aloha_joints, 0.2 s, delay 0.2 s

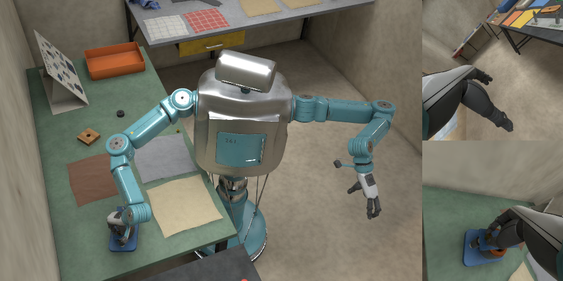R joints 73 53 -75 82 56 -115 145, 467 -457 119, 1 0 -100, -50 -86 0, 0, tips 8 39 125, 23 57 126, 6 45 69. L joints 119 93 -101 131 64 -85 65, 400 430 282, 0 0 -100, -88 -47 0, 96, tips 15 12 123, 21 -106 124, 4 -106 125. Torso joints 343. Base. Camera 1261 -132 1512, -68 1 -73, -3 100 3
[2.079, 1.621, -1.757, 2.283, 1.113, -1.478, 1.137, 1.00, 0.015, 0.012, 0.123, 0.021, -0.106, 0.124, 0.004, -0.106, 0.125, 1.268, 0.918, -1.316, 1.423, 0.981, -2.004, 2.523, 0.00, 0.008, 0.039, 0.125, 0.023, 0.057, 0.126, 0.006, 0.045, 0.069, 0.343, 0.000, 0.000, 0.000]

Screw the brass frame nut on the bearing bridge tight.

[2.079, 1.620, -1.757, 2.283, 1.113, -1.478, 1.138, 1.00, 0.015, 0.012, 0.123, 0.021, -0.106, 0.124, 0.004, -0.106, 0.125, 1.267, 0.918, -1.316, 1.422, 0.981, -2.003, 2.523, 0.00, 0.018, 0.047, 0.121, 0.018, 0.049, 0.122, 0.006, 0.045, 0.069, 0.343, 0.000, 0.000, 0.000]
